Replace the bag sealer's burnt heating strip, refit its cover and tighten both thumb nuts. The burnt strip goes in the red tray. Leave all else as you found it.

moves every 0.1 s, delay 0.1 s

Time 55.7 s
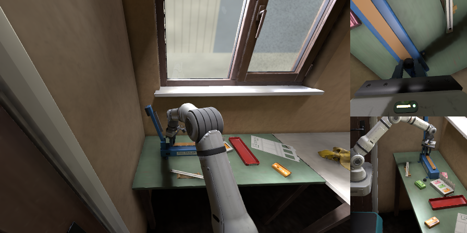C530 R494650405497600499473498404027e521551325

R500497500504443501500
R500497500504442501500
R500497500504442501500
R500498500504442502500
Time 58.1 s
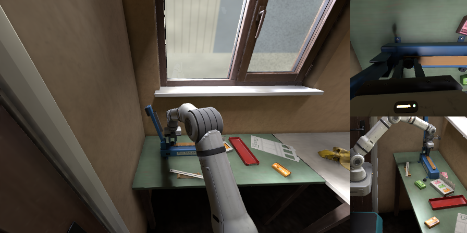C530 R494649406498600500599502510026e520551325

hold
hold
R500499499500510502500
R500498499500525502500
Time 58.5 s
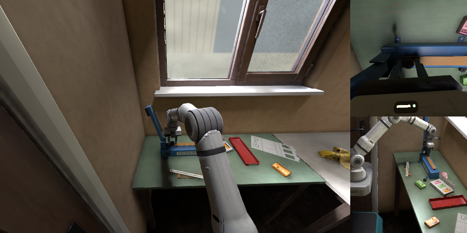C530 R494649406498600500600502509035e520551325

R500498499499540501500
R499500500498550500500
R499501500498555499500
R500501500498557499500
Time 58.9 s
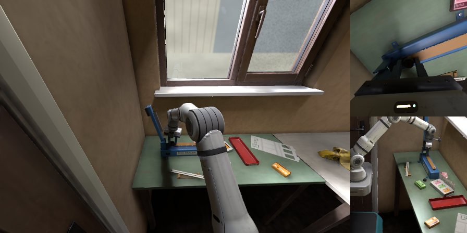C530 R494649406496600500588504453035e521551325

R500500500498557500500
R500500500498557500500
R501500500498557500500
R500500499498557500500
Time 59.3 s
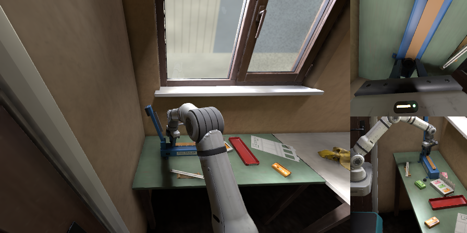C530 R494649406496600500529501404035e520551325

R500500500498557500500
R500500500497557500500
R500500500497558500500
R500500500498558500500
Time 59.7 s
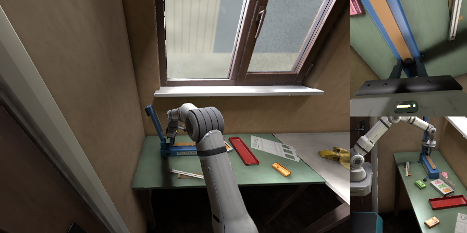C530 R494650406496600500452498412035e521551325

R500499500498557499500
R500499500498557499500
R500500500498557500500
R500500499498557500500
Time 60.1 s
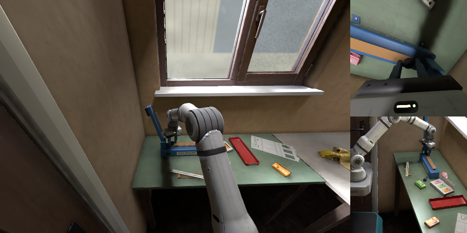C530 R494650406496600500402497483035e520551325

R500500499498557500500
R500500500498557500500
R500500500498552500500
R500499500498544500500
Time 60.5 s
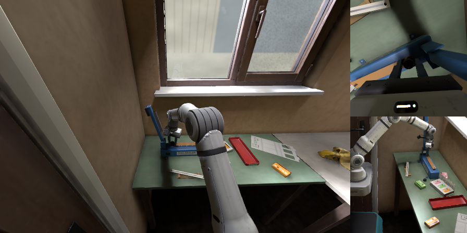C530 R494650406496600500418497557035e521551325

R500500500499529500500
R500500500
R500500500500503500500
hold
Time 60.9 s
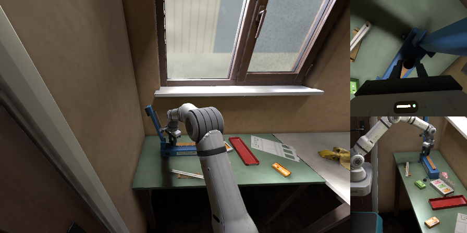C530 R494650406496600500435497576035e521551325

hold
R500500500500500500488
hold
hold
R500499500
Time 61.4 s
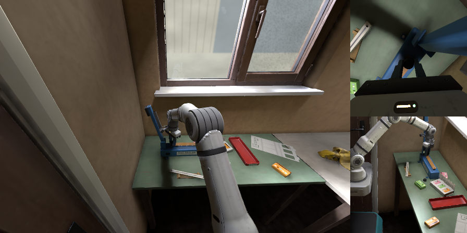C530 R494650406496600500435498576027e520551325

R500499500500495500500
R500499500501482500496
R500499500501468500500
R500499500502455501500
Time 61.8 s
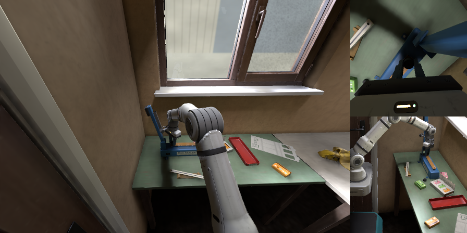C530 R494650405496600500424498565027e520551325

R500498500503447501500
R500498500503443501500
R500497500503443502500
R500497500503443502500
